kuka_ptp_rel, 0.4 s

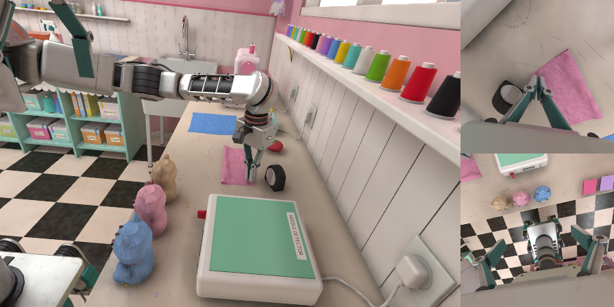R joints 140 11 -96 91 -84 113 -138, 419 -6 1176, 0 0 -100, 0 -100 0, 144. L joints 82 20 -61 51 104 -119 -70, 746 264 866, 7 -1 -100, -70 71 -5, 2. Torso joints 236. Camera 656 -328 1296, 3 85 -52, 100 3 9

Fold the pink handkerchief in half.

R: GRIP(144.0)
L: PTP_REL {A1 0.14, A2 -0.71, A3 0.01, A4 -1.13, A5 -0.45, A6 0.40, A7 -0.60}
L: GRIP(22.1)
